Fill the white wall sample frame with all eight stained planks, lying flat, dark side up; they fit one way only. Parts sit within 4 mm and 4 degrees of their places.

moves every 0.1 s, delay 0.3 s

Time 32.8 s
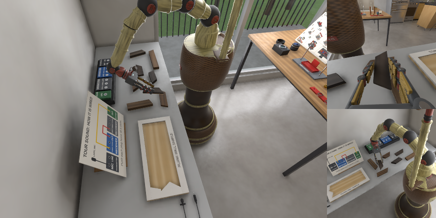C550 R480713469583554485486494401047e483592506

R511500445499519500500
R510500445499518501500
R509500445499517501500
R509500445499517500500
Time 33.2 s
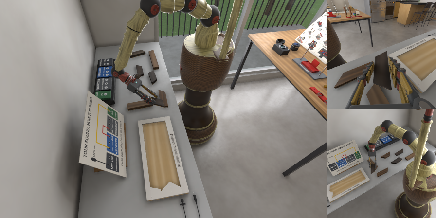C550 R484713448577555467464495407047e486591501

R509500446499517500500
R509500446499517501500
R509500446499517501500
R508500446500516500500
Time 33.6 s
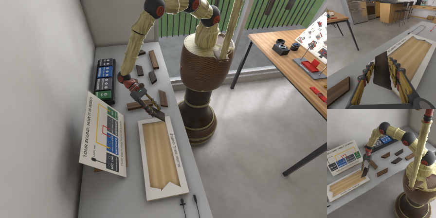C550 R488714420565555447439495421047e494590490

R508501445500515500500
R509501445499515501500
R509501446499516501500
R509501447499516501500
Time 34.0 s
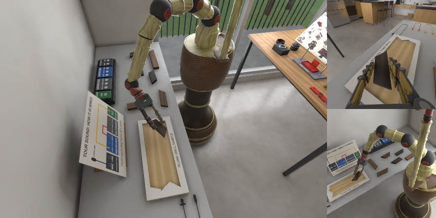C550 R491715399552555435425495435047e500590483

R509501446499515501500
R509503446500514500500
R509503446500514500500
R509504446499514501500
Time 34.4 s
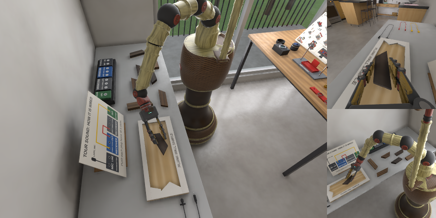C550 R495717372535555424411494455047e512593470

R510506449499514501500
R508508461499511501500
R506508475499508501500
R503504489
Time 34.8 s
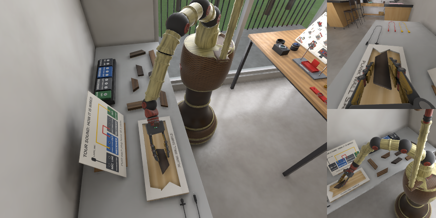C550 R498719348520555419404495473047e522601460

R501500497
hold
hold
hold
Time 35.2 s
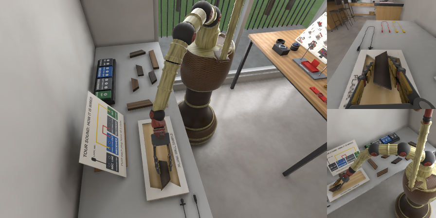C550 R500723338512555417402494482047e526605457

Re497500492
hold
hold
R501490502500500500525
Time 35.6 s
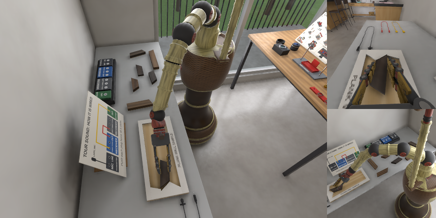C550 R500723338512554417402494482039e526606456

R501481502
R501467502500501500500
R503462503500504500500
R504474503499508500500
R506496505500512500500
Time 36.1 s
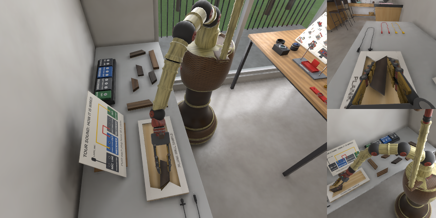C550 R500718338511555417402494482039e527600458

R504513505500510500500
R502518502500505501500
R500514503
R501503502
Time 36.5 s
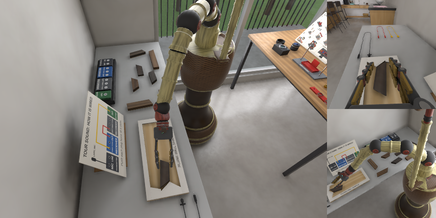C550 R501711339501554416400494495058e532594458

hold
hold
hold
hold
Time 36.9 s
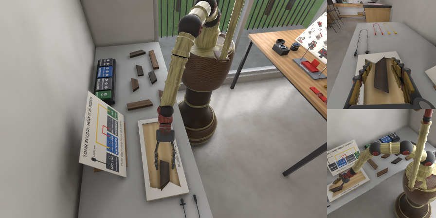C550 R501716339498554416400493498064e532597458

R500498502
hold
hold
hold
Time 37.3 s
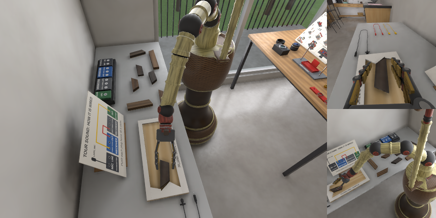C550 R501716339498554416400493498064e532597458

hold
R502500501
R502503501
R501504501
R501503501499501500500
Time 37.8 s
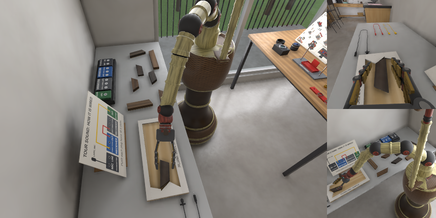C550 R501716339498554416400493498064e532597458

R501503501
R502504501
R502504501
R502504502
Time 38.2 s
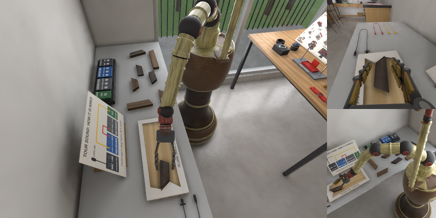C550 R501718339497554416400493499064e532599457

R501503502
R501502501
R501503501
R501504501
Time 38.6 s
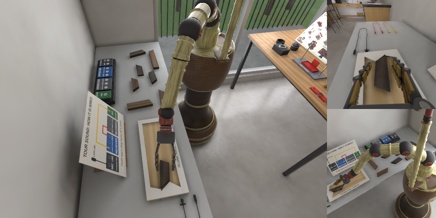C550 R501721339497554416400493499064e532601457

R501504501
R501503502
R501503502
R501503501
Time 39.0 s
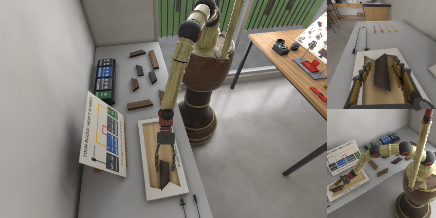C550 R501723339497554416400493499064e532603456

R501503501
R501502501
hold
R501499502
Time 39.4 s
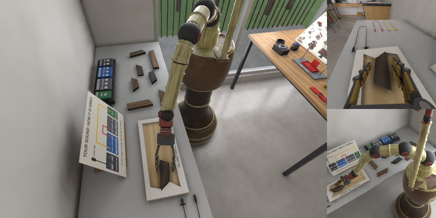C550 R501726339497554416400493499064e532605456

hold
hold
hold
R501498501500500500475
hold
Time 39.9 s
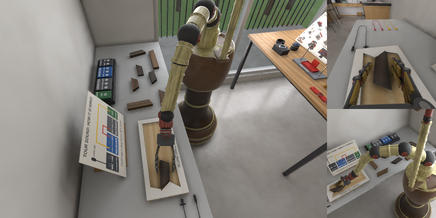C550 R501727339497554416400493499064e532606456

hold
hold
hold
hold
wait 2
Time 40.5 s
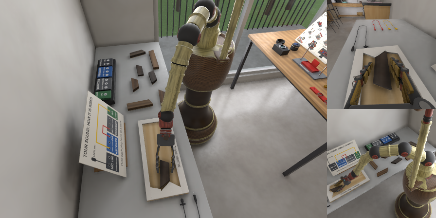C550 R501727339497554416400493499051e532606456

hold
hold
hold
hold
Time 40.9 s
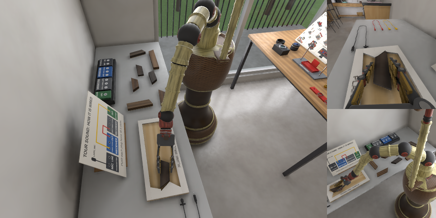C550 R501727339497554416400493499048e532606456

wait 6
R501495501
R501491501
R501487501
R501484502
R501478501500500499500
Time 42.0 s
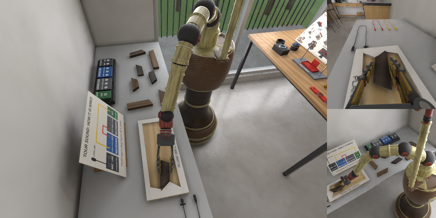C550 R501726339497554416400493499047e532605456

R500475500500498498500
R498476498501495495500
R496484497502492491500
R494499497502490489500
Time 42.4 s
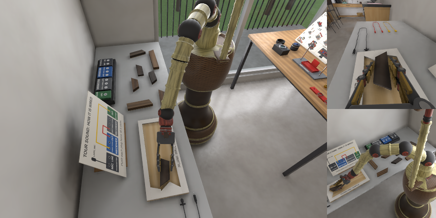C550 R501721339498554416400494499047e532601457

R494514499502490490500
R497521501501493493500
R500519502
R501509502
